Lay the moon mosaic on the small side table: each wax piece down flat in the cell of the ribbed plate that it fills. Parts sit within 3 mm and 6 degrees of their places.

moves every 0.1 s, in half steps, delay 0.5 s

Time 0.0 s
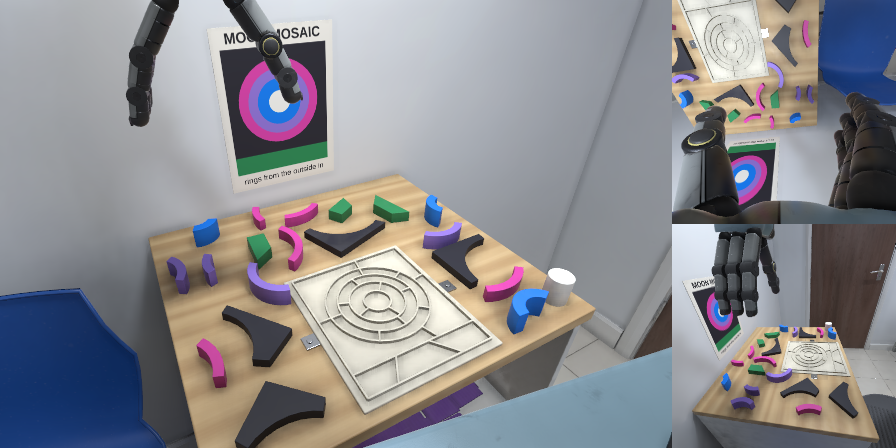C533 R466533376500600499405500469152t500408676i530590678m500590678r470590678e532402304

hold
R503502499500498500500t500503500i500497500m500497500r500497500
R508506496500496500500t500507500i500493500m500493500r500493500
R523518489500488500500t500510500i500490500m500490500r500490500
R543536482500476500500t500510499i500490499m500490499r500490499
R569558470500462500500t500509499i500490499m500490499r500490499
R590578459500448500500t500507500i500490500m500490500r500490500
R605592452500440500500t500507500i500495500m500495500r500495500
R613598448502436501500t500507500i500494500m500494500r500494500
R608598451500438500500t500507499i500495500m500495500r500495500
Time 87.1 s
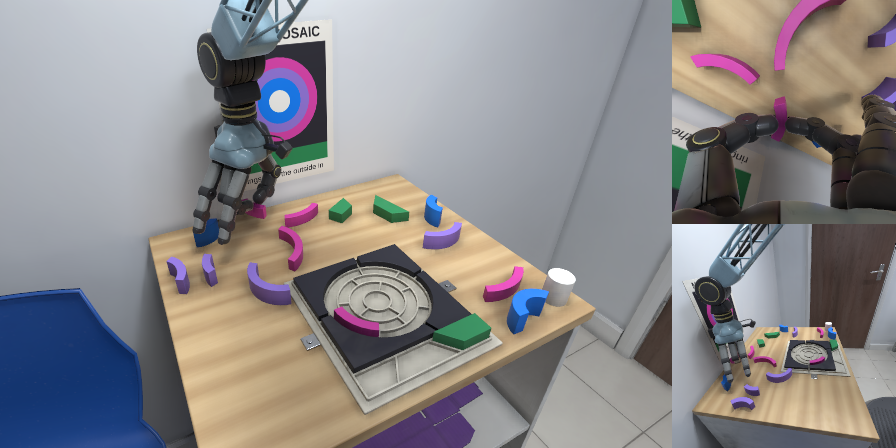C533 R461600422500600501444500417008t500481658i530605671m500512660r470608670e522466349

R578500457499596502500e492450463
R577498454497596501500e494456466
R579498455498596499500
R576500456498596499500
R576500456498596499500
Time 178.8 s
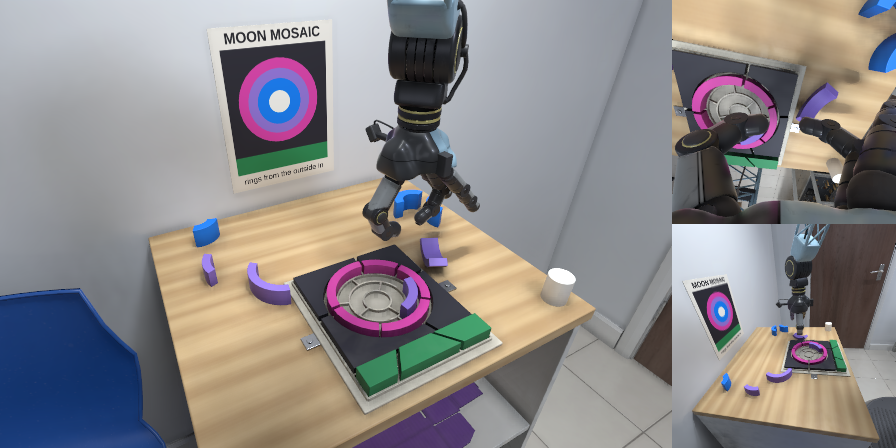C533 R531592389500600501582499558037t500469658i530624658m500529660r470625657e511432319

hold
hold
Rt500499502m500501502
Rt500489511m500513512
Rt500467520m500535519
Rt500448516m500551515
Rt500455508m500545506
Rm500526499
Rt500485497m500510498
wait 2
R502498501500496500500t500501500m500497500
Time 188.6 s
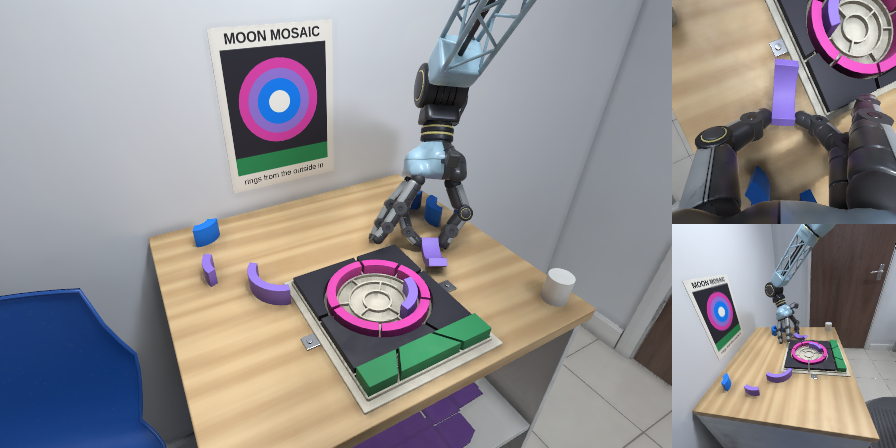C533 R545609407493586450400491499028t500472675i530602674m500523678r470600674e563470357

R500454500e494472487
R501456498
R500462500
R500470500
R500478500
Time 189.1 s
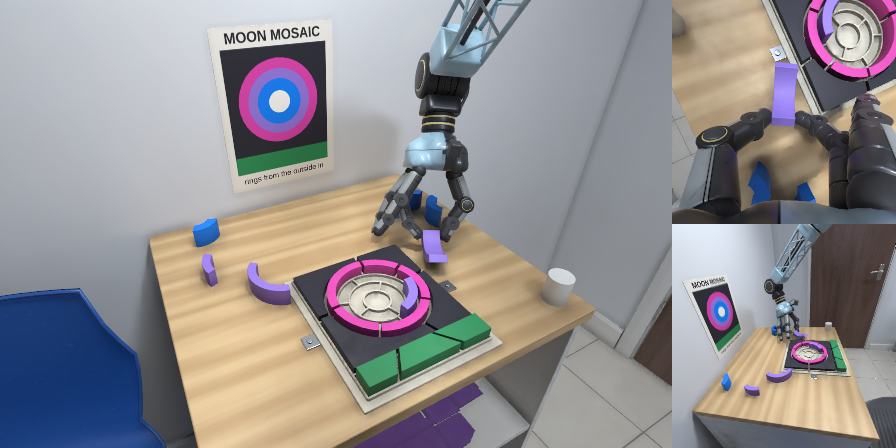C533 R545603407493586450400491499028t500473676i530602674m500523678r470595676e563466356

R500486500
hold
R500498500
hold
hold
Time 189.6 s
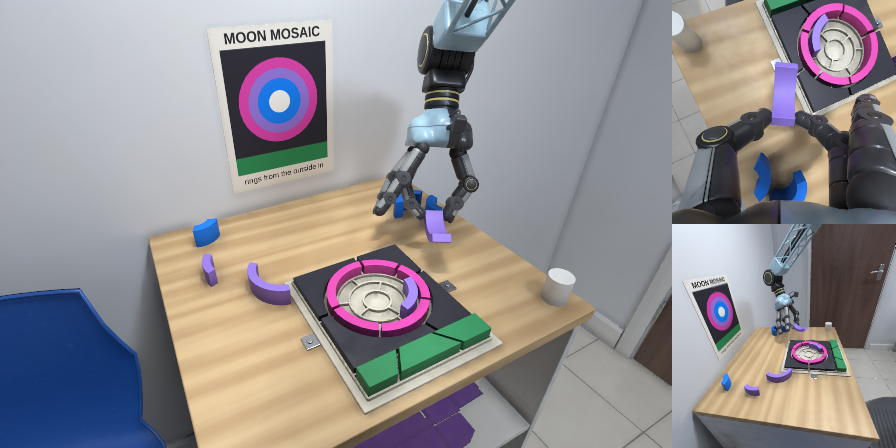C533 R545593407493586450400491499028t500473676i530602674m500523678r470594677e562460352

hold
hold
hold
Rt500506498m500492498
hold
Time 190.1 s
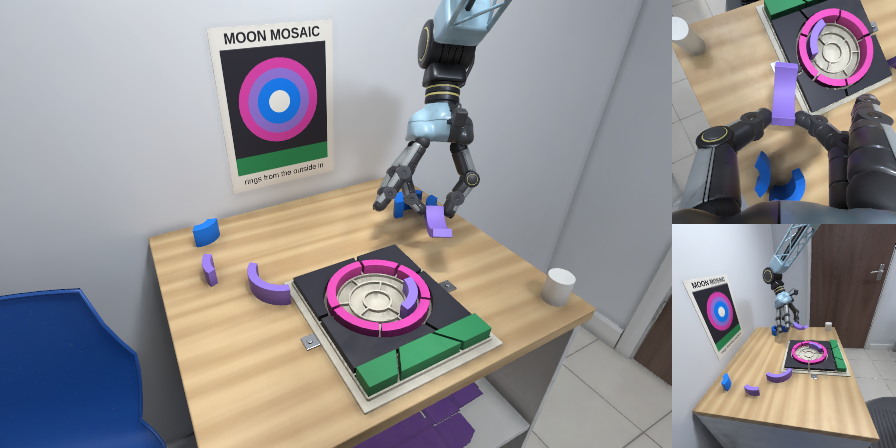C533 R545591407493586450400492499028t500473676i530602674m500523678r470594677e562459352

hold
R504496500504500501500
R514492497509500499500
R533478493520500497500
R548466492532500495500
R560456488543500495500e539392425
R565454486547500494500e545392414
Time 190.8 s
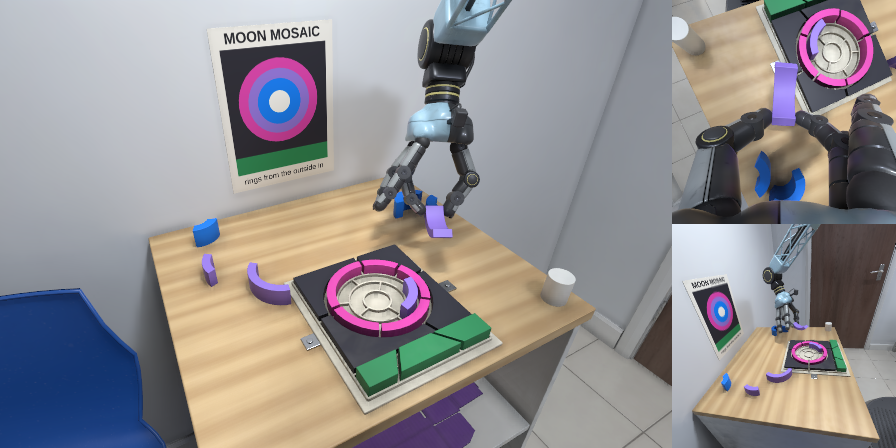C533 R545591407493586450400491499028t500473676i530602674m500524678r470594677e562459352

R564456488544500495500
R553462490538500495500
R536474494527500495500
R521484495516500497500
R509494499507504498500
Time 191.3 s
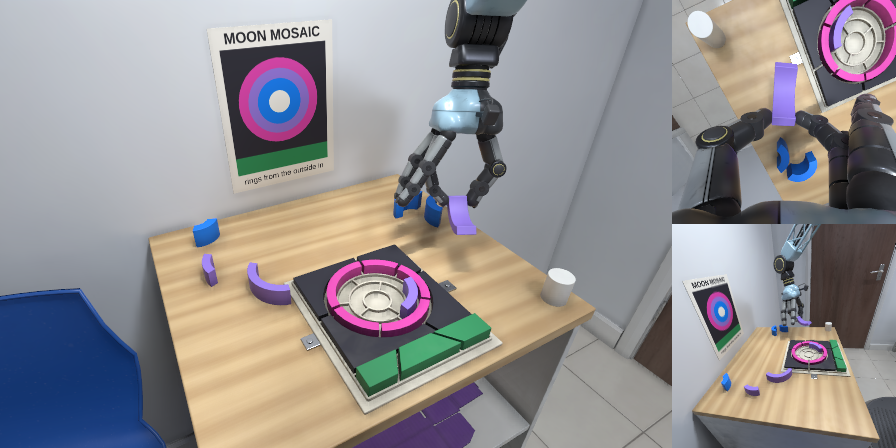C533 R556584406496597474400496497028t500473676i530602674m500524678r470594677e567442341

R502498501501512498500
R500500500498524499500
R500500500500534500500
R500500500500530500500
R498500499500518500500
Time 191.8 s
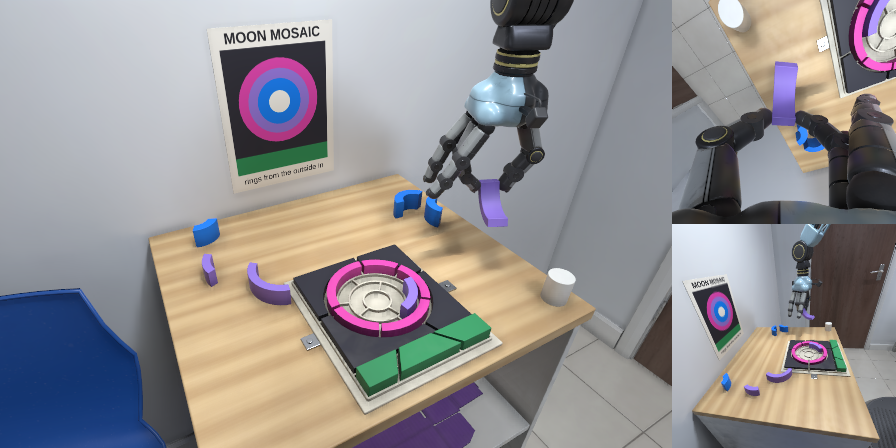C533 R567577404500600500400500497028t500473676i530602674m500524678r470594677e572425325

R502502501500508504500
R508504501502502511500
R516508502506500524500e559506496
R522514504509500533500e582512497
R526516505511500540500e599520497
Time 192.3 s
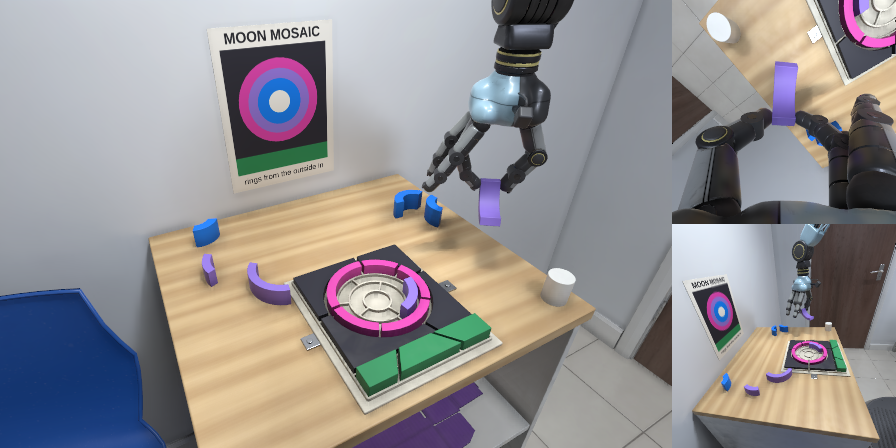C533 R567577404500600500402500519028t500473676i530602674m500524678r470594677e569424324

R527516508512498543500e608528497
R527516508511498545500e610536498
R527516508511500545500e607544499
R527516508511500545500e607552499
R525518507512500543500e614562498
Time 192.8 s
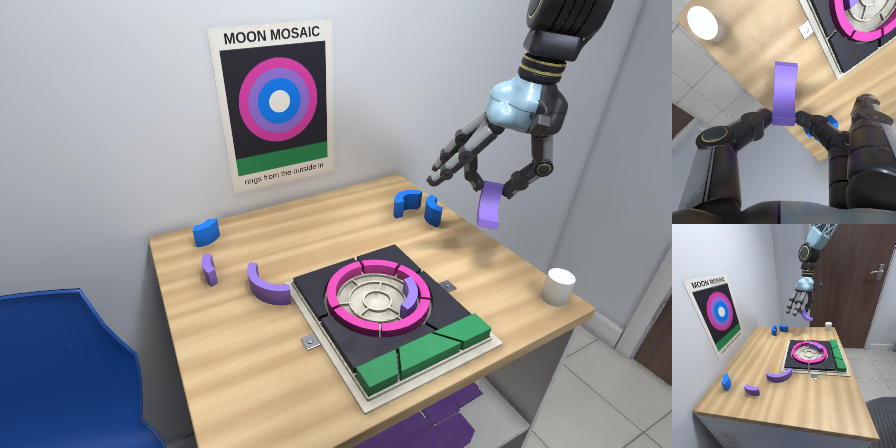C533 R570580405482598504404482521028t500473676i530601674m500524678r470594677e579425324

R525518507513500545500e627576492
R527522508513500550500
R529522509513500552500
R527522508513500550500
R525522507514500548500
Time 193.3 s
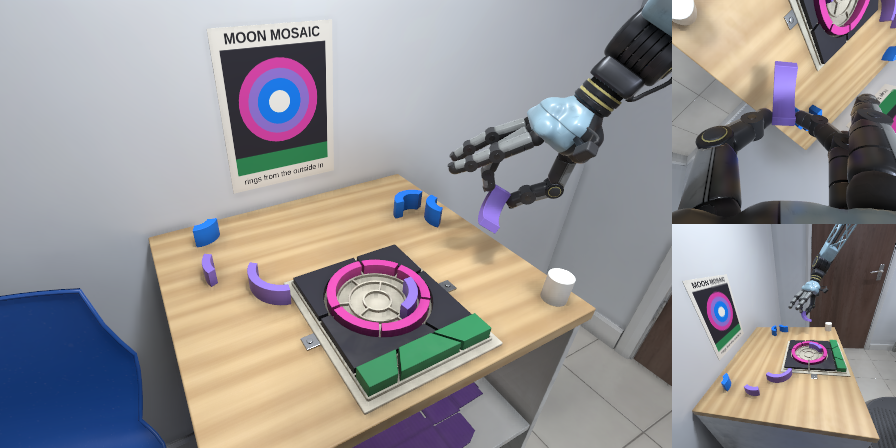C533 R575583407447584513418446517028t500473676i530601674m500524678r470594677e605435324

R525522507514502548500
R525522507512502547500
R523522507512500547500
R521522508512500547500
R521524508510500547500e537638497
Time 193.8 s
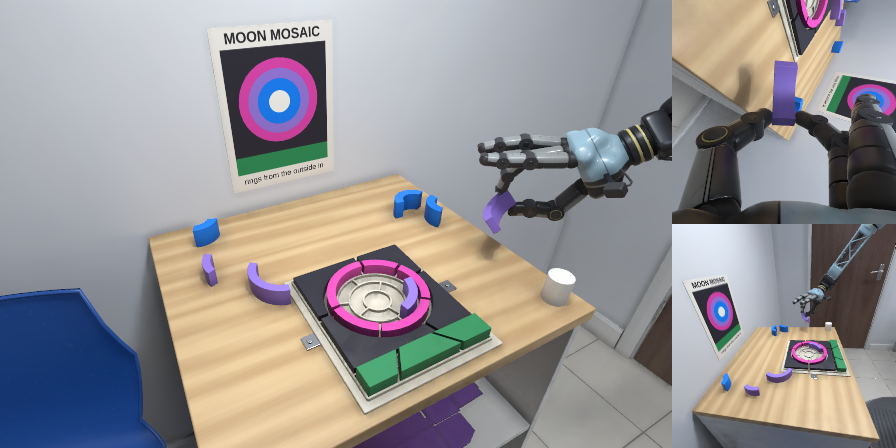C533 R581588410418554521447416510028t500473676i530601674m500524678r470594677e636459322

R517520506511500540500
R511514504508500529500
R506506502504500517500
R502502501
R498506499
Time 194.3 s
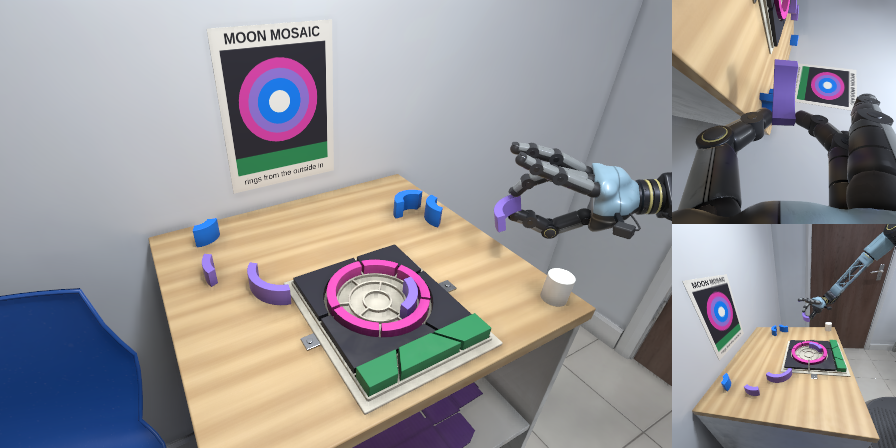C533 R587592412404514525485401500028t500473676i530601674m500524678r470594677e655492319

R498512499
R500520500
R500528500
R498532499
R498536499500502500500
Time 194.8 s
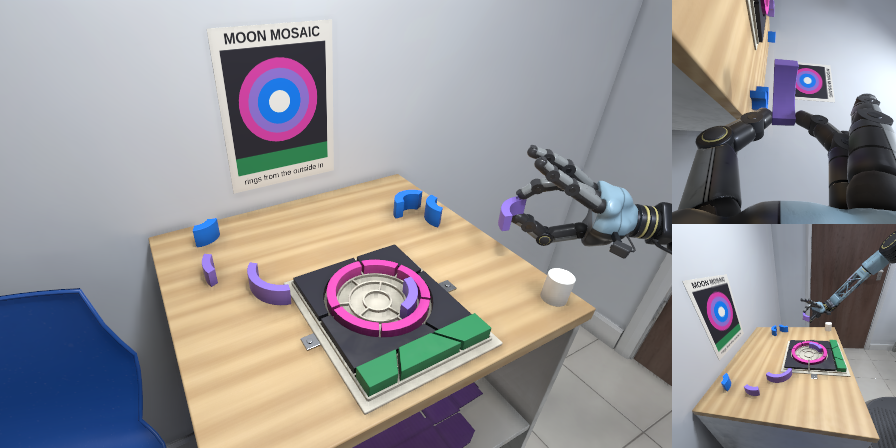C533 R589595413403496525503400495028t500473676i530601674m500524678r470594677e658511319

R500538500
R500536500
R500532500
R500526500
R500518500
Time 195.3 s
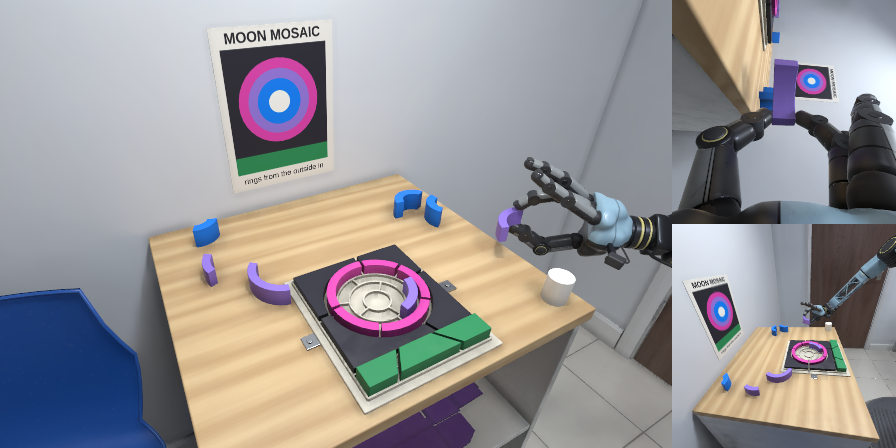C533 R589601413403496525503400495028t500473676i530601674m500524678r470594677e658516319

R498510499
R500504500
hold
hold
hold
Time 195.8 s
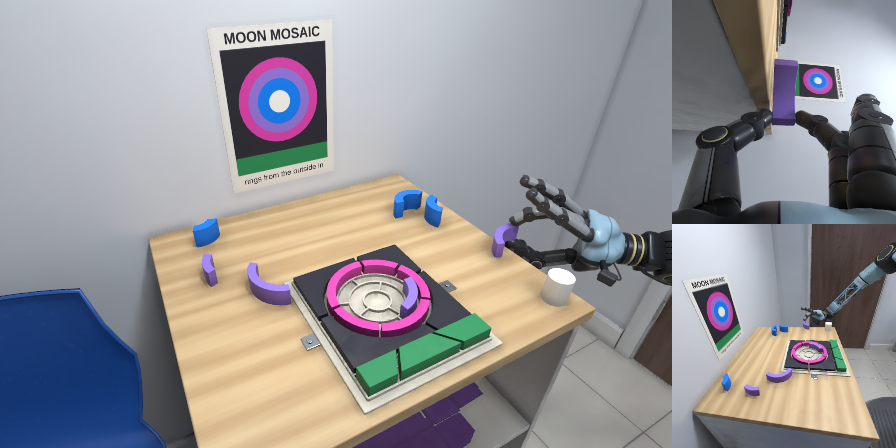C533 R589609413403496525503400495028t500473676i530601674m500524678r470594677e657524320

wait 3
R498500499
hold
R498500499
R496500499
hold
R496500499
hold
hold
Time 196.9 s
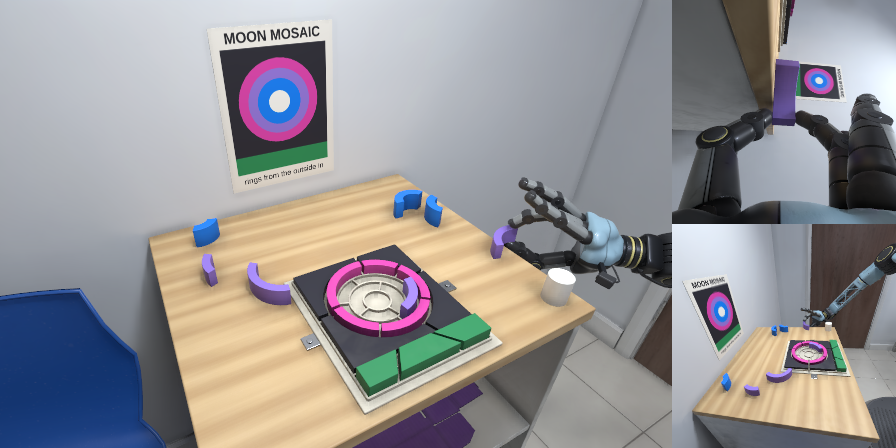C533 R589610413403496526503400495028t500473676i530601674m500524678r470594677e657525320

R497500497
hold
R496500499
hold
R496500499
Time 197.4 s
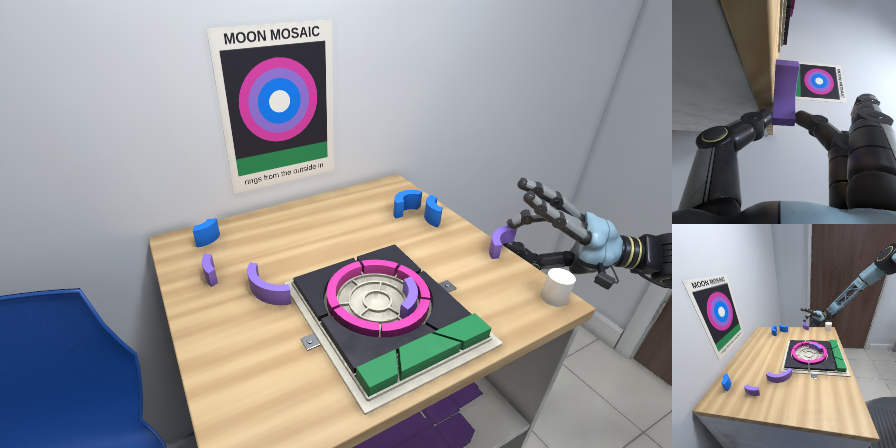C533 R589611413403496526503400495028t500473676i530601674m500524678r470594677e657525320

hold
hold
R496500499
hold
hold
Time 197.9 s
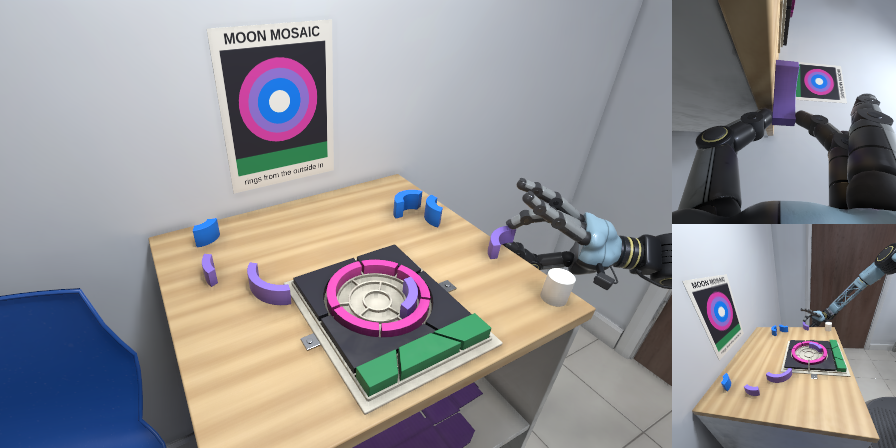C533 R588610412403496526503400495028t500473676i530601674m500524678r470594677e657525320

R498500499
R497500497
hold
R500500500
hold
